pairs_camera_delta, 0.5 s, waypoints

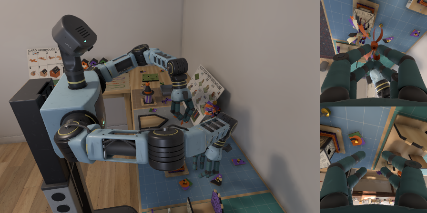R 165 255 817, -30 87 38, 36 47 -80, 29, tips 18 -22 131, 19 22 131, -19 22 131, -19 -22 131. L 104 49 894, 15 96 25, 92 -23 33, 8, tips 19 13 130, 19 -11 131, -19 -6 130, -19 6 130. Base. Camera 1636, -1 -86 -52

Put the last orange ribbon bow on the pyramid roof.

R: position x=+0 y=+0 z=+0 thumb thumb_x=+0 thumb_y=+0 thumb_z=+0 index index_x=+0 index_y=+0 index_z=+0 middle middle_x=+0 middle_y=+0 middle_z=+0 ring ring_x=+0 ring_y=+0 ring_z=+0 | L: position x=-28 y=+35 z=-26 rotation rx=-0.2 ry=+0.0 rz=+0.6 grip=-8 thumb thumb_x=+0 thumb_y=-7 thumb_z=-3 index index_x=+0 index_y=+12 index_z=-5 middle middle_x=+0 middle_y=+11 middle_z=-5 ring ring_x=+0 ring_y=-11 ring_z=-5 | base forward=+0 left=+0 turn_left=+0.0
